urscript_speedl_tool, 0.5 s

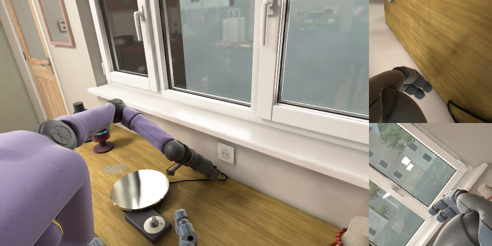R -72 243 200, -29 -9 95, 96 4 29, 83, tips 17 -11 104, 26 92 107, 7 92 107. L 36 591 781, 18 64 75, -85 -29 44, 83, tips 17 10 104, 26 -91 107, 7 -91 107. Camera 697, -4 43 90, 100 8 0

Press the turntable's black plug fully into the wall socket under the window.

speedl(in_tool([0.000, 0.000, 0.000, 0.00, 0.00, 0.00]), a=5) # right
rq_move(0) # right
set_thumb([0.000, 0.000, 0.000]) # right
set_index([0.000, 0.000, 0.000]) # right
set_middle([0.000, 0.000, 0.000]) # right
speedl(in_tool([-0.019, -0.016, 0.093, -0.31, 0.29, -0.03]), a=5) # left
rq_move(66) # left
set_thumb([0.000, -0.021, 0.003]) # left
set_index([0.000, 0.017, 0.000]) # left
set_middle([0.000, 0.013, 0.000]) # left
